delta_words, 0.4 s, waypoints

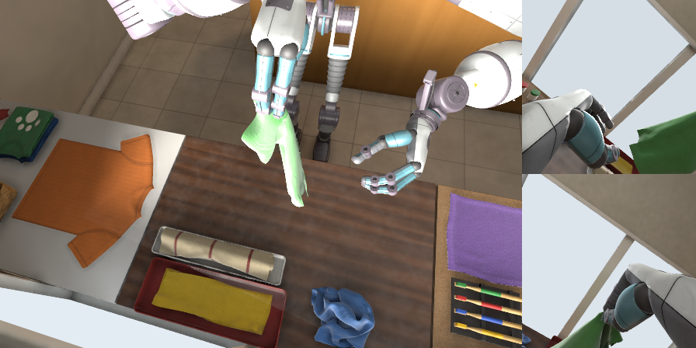R -1 404 321, -12 89 -44, -23 -46 -86, 0, tips 20 48 153, 26 63 154, 6 62 153. L 192 666 338, -94 28 -22, -23 1 97, 36, tips 22 -30 153, 30 -86 155, 6 -86 155. Base. Camera 1812, -6 89 45, 100 7 0

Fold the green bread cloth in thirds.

R up 5 near 1 tipaway 0t504529488i503482491m501495497 L left 1 up 1 tipaway 0 open 1i500500500m500500500 B500500500
